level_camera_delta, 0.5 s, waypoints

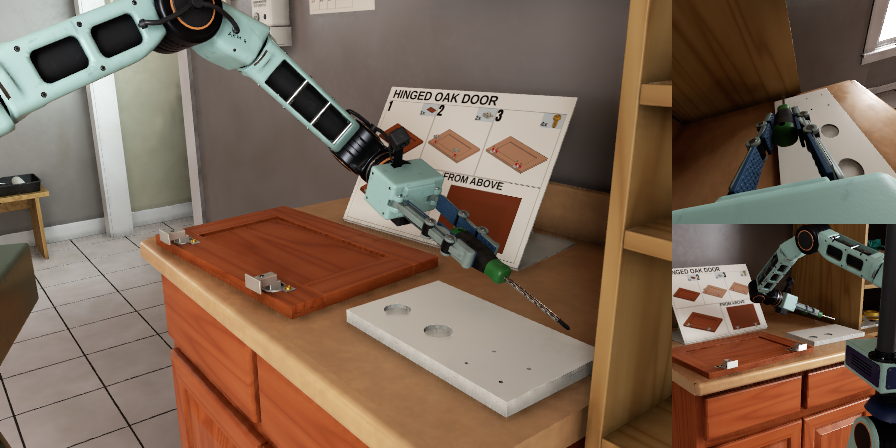R 172 275 779, 51 35 -78, -84 -1 -55, 30. Base. Camera 378, -1 29 96, 100 3 0

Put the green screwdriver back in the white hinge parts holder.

R498512503500500500497 B500500500
